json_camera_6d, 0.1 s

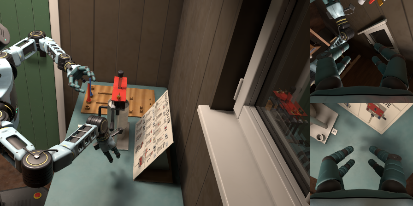R -197 236 1311, 16 68 72, 56 54 -63, 34, tips 19 -25 131, 19 25 131, -19 25 131, -19 -25 131. L -312 -91 1299, 62 51 -60, 68 -73 9, 56, tips 19 36 131, 19 -36 131, -19 -36 131, -19 36 131. Base. Camera 1870, 13 -81 -57
{"right": {"position": [-0.197, 0.236, 1.311], "rotation": [0.814, -0.499, 0.297, 0.559, 0.536, -0.632], "gripper": 0.034, "thumb": [0.019, -0.025, 0.131], "index": [0.019, 0.025, 0.131], "middle": [-0.019, 0.025, 0.131], "ring": [-0.019, -0.025, 0.131]}, "left": {"position": [-0.312, -0.091, 1.299], "rotation": [0.389, 0.463, 0.797, 0.683, -0.726, 0.088], "gripper": 0.056, "thumb": [0.019, 0.036, 0.131], "index": [0.019, -0.036, 0.131], "middle": [-0.019, -0.036, 0.131], "ring": [-0.019, 0.036, 0.131]}, "base": [0.000, 0.000, 0.000]}

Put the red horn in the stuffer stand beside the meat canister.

{"right": {"position": [-0.197, 0.235, 1.311], "rotation": [0.815, -0.497, 0.298, 0.559, 0.536, -0.633], "gripper": 0.034, "thumb": [0.019, -0.025, 0.131], "index": [0.019, 0.025, 0.131], "middle": [-0.019, 0.025, 0.131], "ring": [-0.019, -0.026, 0.131]}, "left": {"position": [-0.361, -0.114, 1.363], "rotation": [0.794, 0.061, 0.605, 0.414, -0.783, -0.465], "gripper": 0.056, "thumb": [0.019, 0.036, 0.131], "index": [0.019, -0.037, 0.131], "middle": [-0.019, -0.036, 0.132], "ring": [-0.019, 0.035, 0.131]}, "base": [0.000, 0.000, 0.000]}
